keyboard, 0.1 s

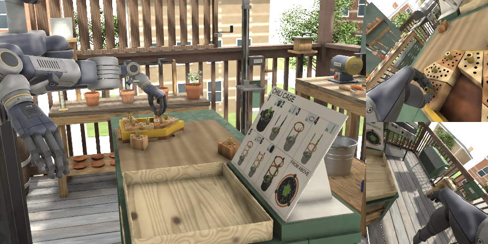R -299 310 794, 3 100 -4, 75 -5 -66, 96, tips 15 -12 123, 21 106 124, 4 106 125, -13 107 122, -28 104 102. L -132 464 1852, 8 100 -2, -93 8 37, 8, tips 15 -35 124, 24 -57 125, 6 -58 125, -10 -43 56, -22 -42 51. Base. Camera 559, -1 27 96, 100 3 0

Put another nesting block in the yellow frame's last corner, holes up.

L> x8 thumb 0 6 2 index 1 -4 2 middle 0 -4 2
